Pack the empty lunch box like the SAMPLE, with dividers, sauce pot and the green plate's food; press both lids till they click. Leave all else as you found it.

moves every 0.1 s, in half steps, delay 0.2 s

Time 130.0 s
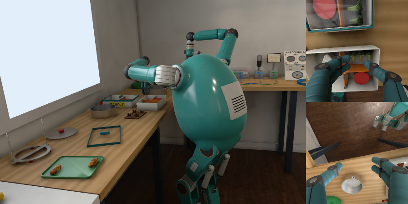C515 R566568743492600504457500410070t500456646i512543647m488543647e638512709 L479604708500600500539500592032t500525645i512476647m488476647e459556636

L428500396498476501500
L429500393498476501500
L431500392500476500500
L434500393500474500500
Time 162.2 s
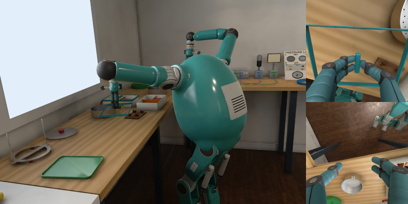C515 R565568743492600504457500410070t500456646i512543647m488543647e638512709 L440601612500600499503501600007t500514645i512490646m488490646e442540538

L553496616502512499500
L554496613502512499500
L557498611500510500500
L559500610500510500500
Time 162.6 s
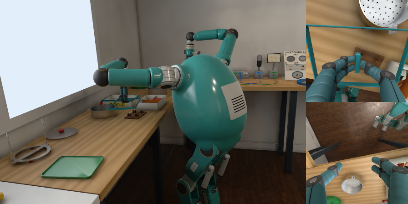C515 R565568743492600504457500410070t500456646i512543647m488543647e638512709 L450599638500600499511501599007t500514645i512490646m488490646e432551566

L563502609502510499500
L564502606502510499500
L567504604501510502500
L570506602501510502500
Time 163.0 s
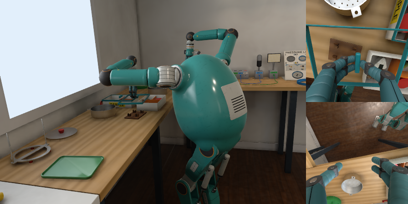C515 R565568743492600504457500410070t500456646i512543647m488543647e638512709 L463599662500600499519501598007t500514645i512490646m488490646e434556595

L568510599503508501500
L565512589502508499500
L550512567502506499500
L533508543
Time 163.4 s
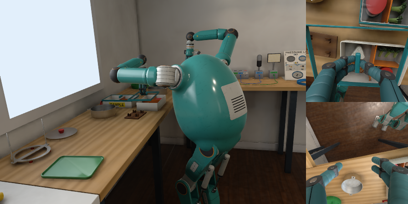C515 R566568743492600504457500410070t500456646i512543647m488543647e638512709 L478600685500600499526501597007t500514645i512490646m488490646e444556620

L513502520
L503500505
hold
L499500498
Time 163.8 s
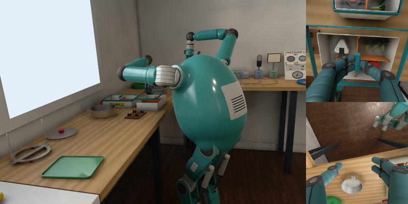C515 R566568743492600504457500410070t500456646i512543647m488543647e638513709 L486602695500600499528501596007t500514645i512490646m488490646e452557630

L501500497
L507508496500502500500
L512514492
L515516493501502502500
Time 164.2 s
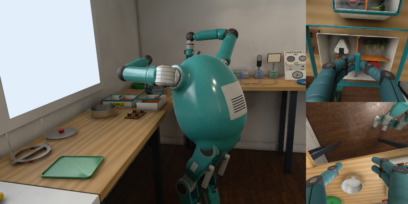C515 R566568743492600504457500410070t500456646i512543647m488543647e638513709 L486602695500600500528500596007t500514645i512490646m488490646e452557630

L511514495
L505514497
L501514497
L500514500
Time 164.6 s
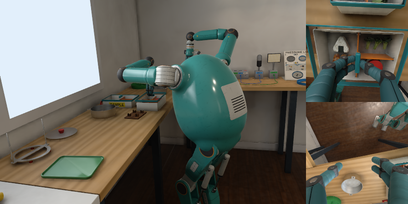C515 R566568743492600504457500410070t500456646i512543647m488543647e638513709 L489606694499600500530500596007t500514645i512490646m488490646e452559630

L500512500
L500508500
hold
hold
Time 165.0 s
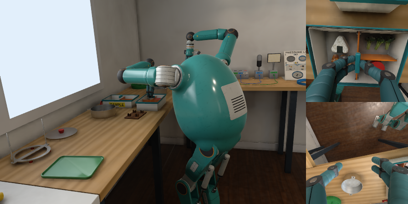C515 R565568743492600504457500410070t500456646i512543647m488543647e638513709 L489609694499600500530500596007t500514644i512490646m488490646e452560629

L500504500
L500510500
L500516500
L500520500
L499526498
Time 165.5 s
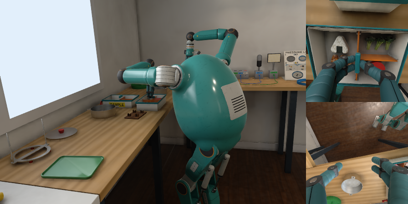C515 R566568743492600504457500410070t500456646i512543647m488543647e638513709 L489609694499600500530500596007t500513644i512490646m488490646e452561629

L499530498
L499530498
L499532498
hold
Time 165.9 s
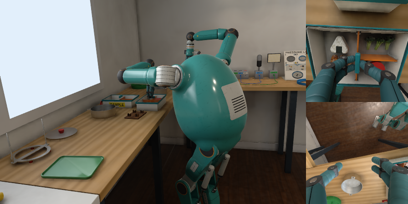C515 R566569743492600504457500410070t500456646i512543647m488543647e638512709 L489610694499600501530499596007t500513644i512489645m488489645e452561629

hold
L499510498
L500494500500500500500
L500492500
L500492500
hold
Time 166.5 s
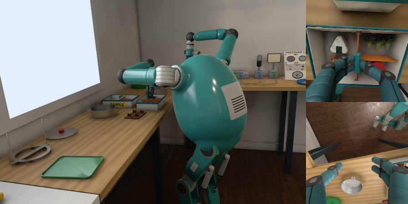C515 R565569743492600504457500410070t500456646i512543647m488543647e638513709 L489609694500600501530500595007t500513644i512489646m488489645e452561629

hold
hold
L500496500
hold
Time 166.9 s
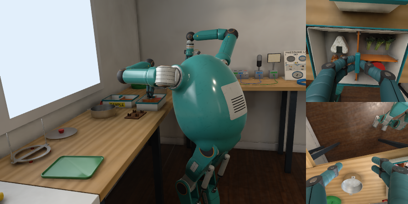C515 R565568743492600504457500410070t500456646i512543647m488543647e638513709 L489609694499600501530499596007t500513644i512489646m488489646e452560629

hold
L500500500
L500502500t500491497i500507498m500507498
L500502500t500499500i500501500m500501500
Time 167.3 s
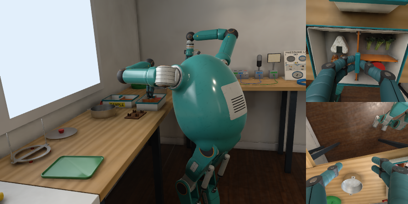C515 R565568743492600504457500410070t500456646i512543647m488543647e638513709 L489609694499600501530499595007t500513644i512489646m488489646e452560629

Lt500501500i500499500m500499500
Lt500502499i500498499m500497499
Lt500503499i500497499m500497499
hold
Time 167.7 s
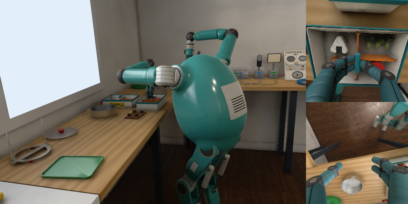C515 R566568743492600504457500410070t500456646i512543647m488543647e638513709 L489609694499600501530499595010t500515645i512488647m488488646e452560629

Li500497500m500497500
Lt500501501i500497501m500497501
L500494500i500497501m500497501
L500478500t500501501
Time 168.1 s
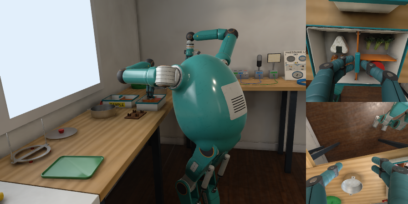C515 R566568743492600504457500410070t500456646i512543647m488543647e638513709 L489609694500600501530499595015t500518644i512485646m488485646e452560629

L497454492t500508500i500492500m500492500
L487430473t500516500i500484500m500484500e483444480
L474422448e467436457
L461436421e453440428
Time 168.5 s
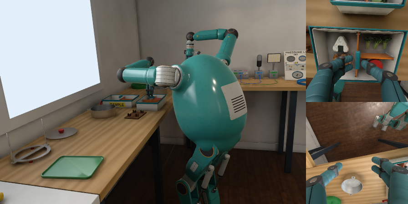C515 R566568743492600504457500410070t500456646i512543647m488543647e638513709 L489604693500600501530499595021t500520645i512482647m488482646e451558629

L452458400497500499500e447452406
L449476390e448474393
L447486389e455490389
L447490391498500497500e464492385
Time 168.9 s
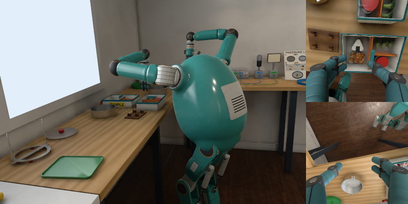C515 R566568743492600504457500410070t500456646i512543647m488543647e638513709 L481590677499600501530499595049t500534645i512468647m488468646e442545614

L456492405e475496398
L468492432497500499500
L481498460
L492498484
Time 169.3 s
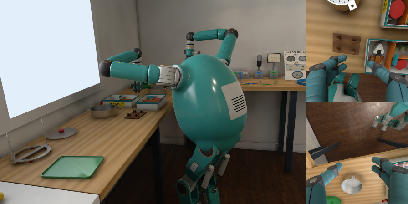C515 R565568743492600504457500410070t500456646i512543647m488543647e638513709 L470587654500600501530499596050t500534645i512467647m488467646e433543589

hold
hold
hold
hold
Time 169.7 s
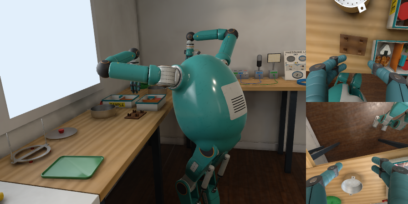C515 R566568743492600504457500410070t500456646i512543647m488543647e638513709 L467587649500600500530500595050t500534645i512467647m488467646e433542584

hold
hold
hold
hold
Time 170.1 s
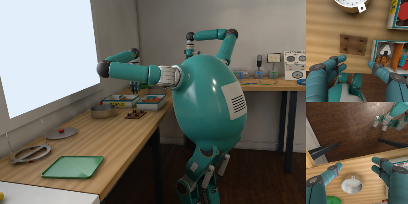C515 R566568743492600504457500410070t500456646i512543647m488543647e638513709 L467587649500600500530500596050t500534645i512467647m488467646e433542584

hold
hold
hold
hold
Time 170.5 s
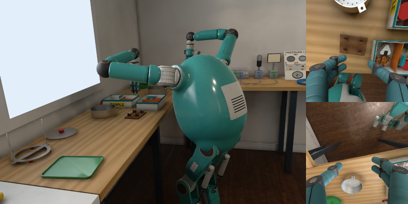C515 R566568743492600504457500410070t500456646i512543647m488543647e638513709 L467587649500600500530500596050t500534645i512467647m488467646e433542584

done
